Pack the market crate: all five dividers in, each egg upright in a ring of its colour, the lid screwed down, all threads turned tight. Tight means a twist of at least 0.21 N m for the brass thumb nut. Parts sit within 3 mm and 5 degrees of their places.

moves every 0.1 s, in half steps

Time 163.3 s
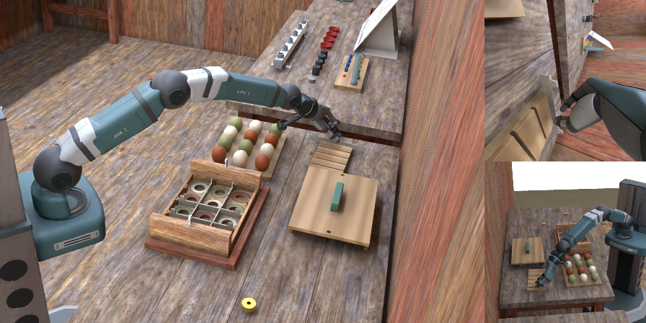C532 R584702610568568475535500594004t515533624i515561626m506544574e463644558

R501520498
R501516498
R500510500
hold
hold
Rt500505500i500495500
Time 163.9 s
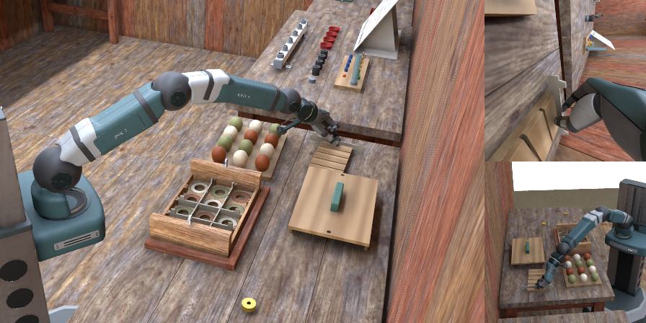C532 R584705610569568475535500594004t515533624i515561626m506544574e463645558

hold
Rt500505500i501494500
Rt500505500i501493500
Rt500504500
Rt500505500
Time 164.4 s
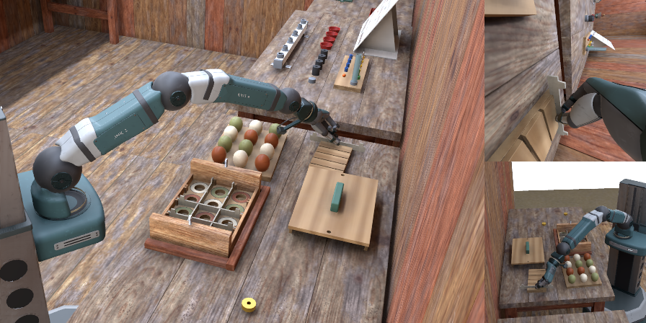C532 R584704610569568475535500594000t515539625i516554626m506544574e463645558

Rt501503498i501495498
Rt501507497i501491497m500500497
Rt501509496i502490496
Rm500500497
R500498500m500500497
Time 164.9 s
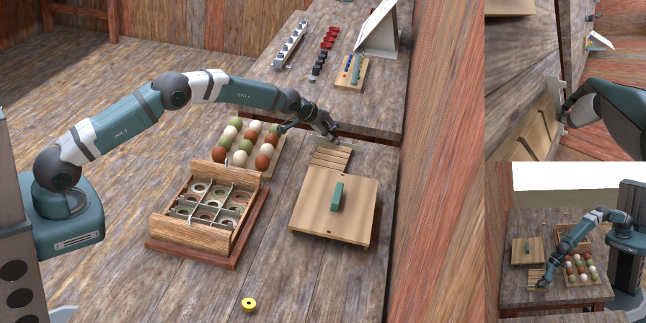C532 R584704610569568475535500594000t515540624i517553626m506544571e463645558

R500488500m500500497
R500474500m500500497
R500450500t501505498i501494498m500500497
R500430500t501504499i500495499m500500497
R499412497
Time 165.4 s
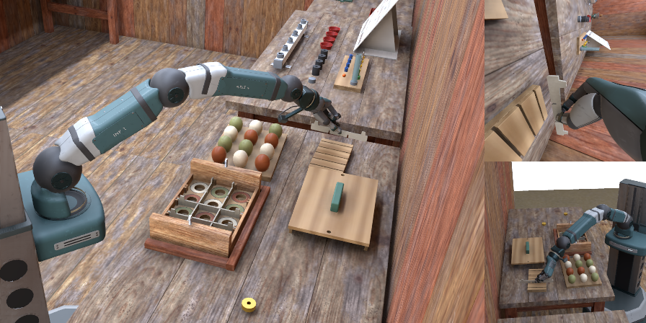C532 R584692610569568475535500594000t515539624i517554626m506544566e462643558

R499404490500502500500
R496412466503506499500m500500501
R494432441504510498500
R491458415504514498500
R490484400507516497500
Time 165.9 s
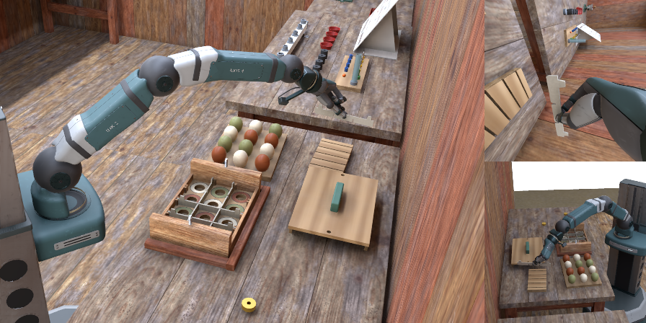C532 R583675596567568472542496591000t515539624i516553626m506544567e457633551

R490498395507516497500
R490498392505518496500t501506498
R491498391505518496500t501505498i501495498
R491498391505518496500
R490500392505518496500t501505499
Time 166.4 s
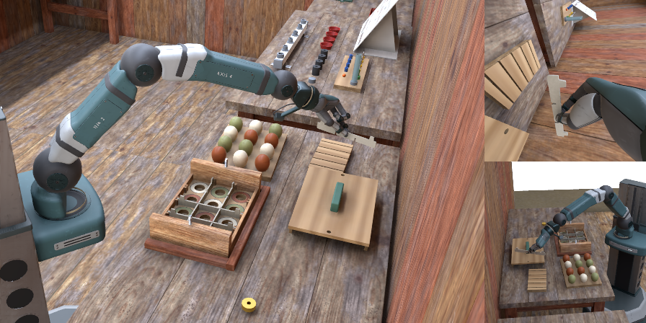C532 R580674568565567465555489583000t515539624i517553626m506544567e449621540

R490500392507518497500
R491498398505518496500
R493498409504516498500
R494500433504512498500
R497498455501508498500
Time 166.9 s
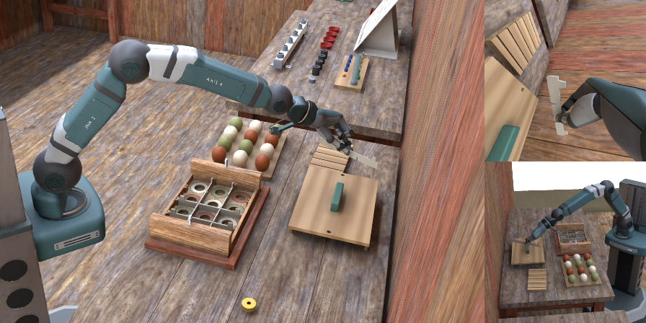C532 R577674546562567460566484574000t515539624i517553626m506544567e444617533

R499500476
hold
hold
hold
hold
B500500510
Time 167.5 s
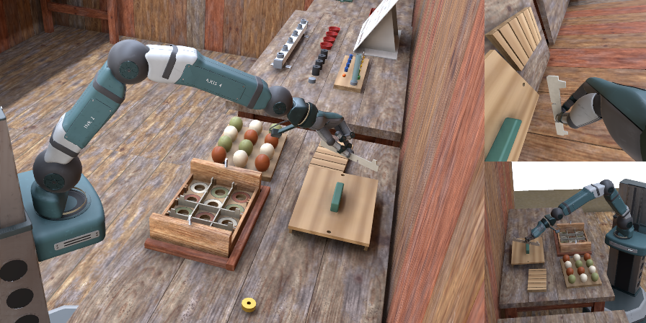C532 R577674544562567459566485573000t515539624i517553626m506544567e443616532

B500500527
R499498504 B500500546
B500500558
R499500502 B500500562
B500500559
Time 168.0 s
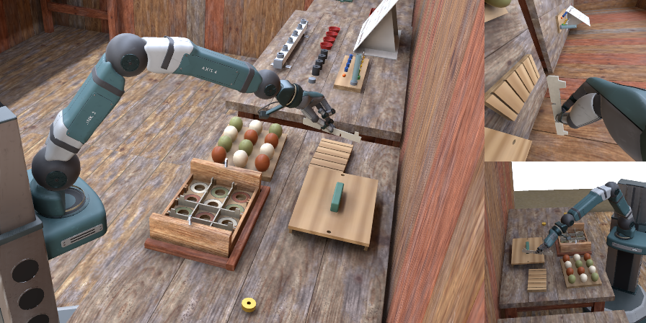C532 R569674580568567471551484584000t515539624i517553626m506544567e440616541

B500500547
B500500530
R501500498 B499500512
R502500497 B494500505
B485500508
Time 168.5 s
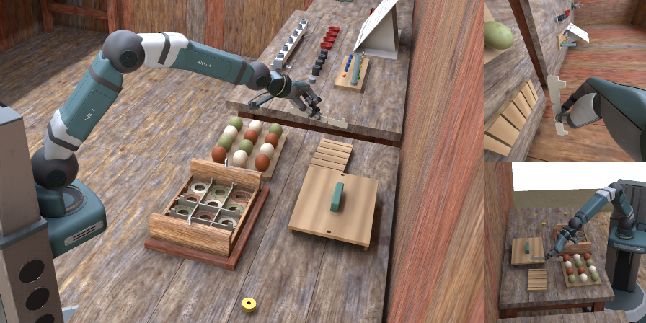C532 R563674593570567476544485588000t515539624i517553626m506544567e437616546

B476500516
B467499523
R497498501 B458499530
R497498501 B450499534
R497498501 B444498538
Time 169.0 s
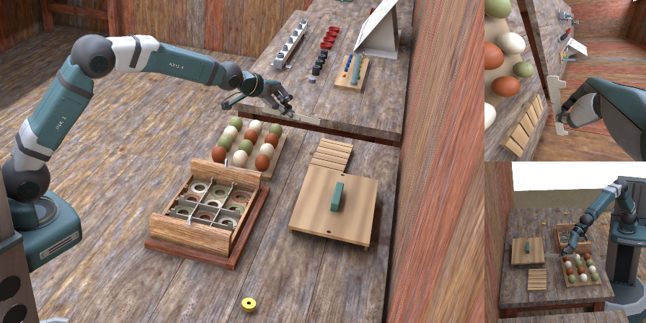C532 R540674594572567484535485592000t515539624i517553626m506544567e422616536

B440498543
B435497545
B431497546
B430497548
B430497548
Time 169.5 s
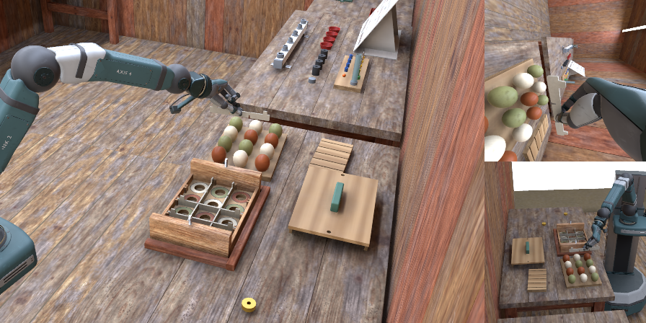C532 R503674592574567497519484597000t515539624i517553626m506544567e397616515

B430497548
Rt502505498 B432497546
B436497544
B440497541
B446498536
